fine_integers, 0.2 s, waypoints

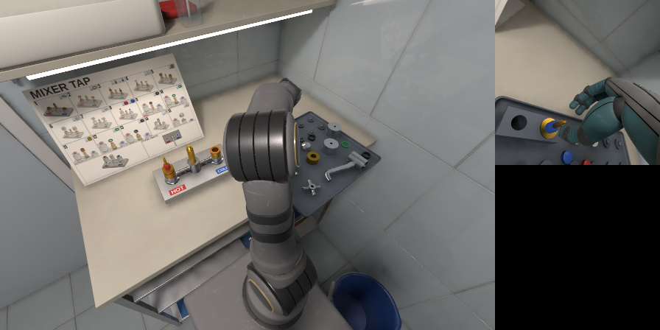R 455 -269 95, 0 0 -100, 91 -42 0, 29, tips 13 18 105, 20 60 105, 6 60 105. Base. Head -34 50. Camera 3 115 591, 53 -36 -76, -56 -83 0
45471,-26940,9475,-26409,-16963,-46,2921,1274,1822,10467,1972,6004,10543,569,6000,10489,0,0,0,-6001,8712

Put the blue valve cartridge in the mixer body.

45357,-26862,8060,-26407,-16965,-41,2911,1289,1781,10464,1975,5997,10545,572,5990,10489,5,13,-1,-6024,8718
